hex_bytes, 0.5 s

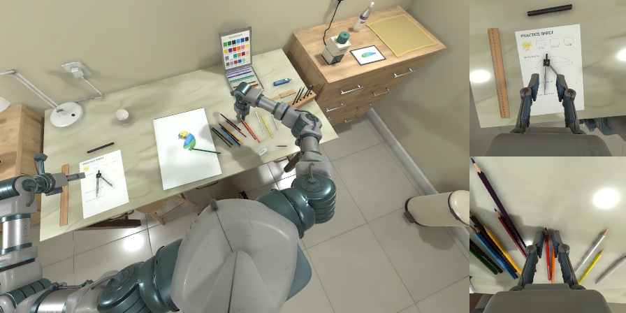R 39 844 556, 0 100 0, 84 0 54, 17. L -676 721 184, -9 91 40, 98 0 22, 32. Base. Camera 859, 0 93 36, 100 0 0

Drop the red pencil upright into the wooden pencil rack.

7F97FA80D800800800FFF800800800800800800AA7800800800
